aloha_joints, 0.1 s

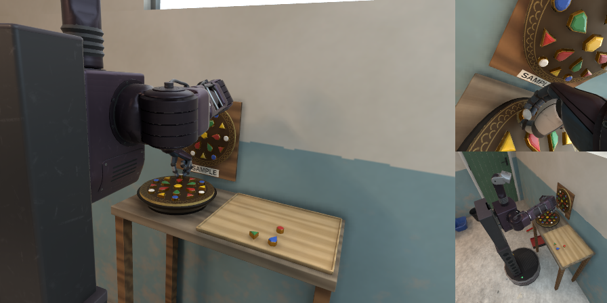R joints 96 -4 -121 82 68 -80 127, 530 59 68, 0 0 -100, 82 -58 0, 15, tips 13 25 104, 20 53 105, 6 51 105, -9 36 47, -18 35 43. Torso joints 681. Base. Camera -351 -411 422, 92 31 -25, 33 -94 7
[1.677, -0.064, -2.108, 1.424, 1.195, -1.400, 2.224, 0.18, 0.013, 0.025, 0.104, 0.020, 0.053, 0.105, 0.006, 0.051, 0.105, -0.009, 0.036, 0.047, -0.018, 0.035, 0.043, 0.681, 0.000, 0.000, 0.000]

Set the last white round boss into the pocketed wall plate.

[1.665, -0.066, -2.114, 1.418, 1.186, -1.395, 2.228, 0.00, 0.014, 0.036, 0.101, 0.019, 0.046, 0.103, 0.005, 0.046, 0.102, -0.009, 0.035, 0.047, -0.018, 0.035, 0.043, 0.681, 0.000, 0.000, 0.000]
